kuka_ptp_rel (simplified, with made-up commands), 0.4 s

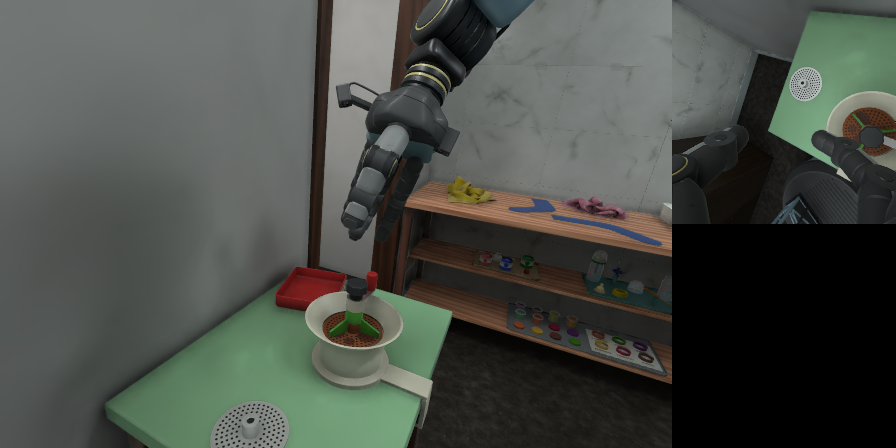R joints -22 14 -2 124 50 46 35, 515 331 1084, -6 56 -83, 61 -64 -47, 66, tips 0 -49 176, 30 125 157, 0 40 178, -30 125 157. Torso joints 507. Base. Camera 220 613 1216, 73 -60 -33, -62 -78 6

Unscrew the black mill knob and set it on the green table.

PTP_REL {A1 -5.83, A2 1.51, A3 -4.77, A4 -3.55, A5 -14.75, A6 -1.06, A7 24.00}
GRIP(48.8)
SET_thumb({thumb_x 0.0, thumb_y 2.1, thumb_z -0.1})
SET_index({index_x 0.0, index_y 1.2, index_z -0.3})
SET_middle({middle_x 0.0, middle_y 0.1, middle_z -0.1})
SET_ring({ring_x 0.0, ring_y 1.2, ring_z -0.3})
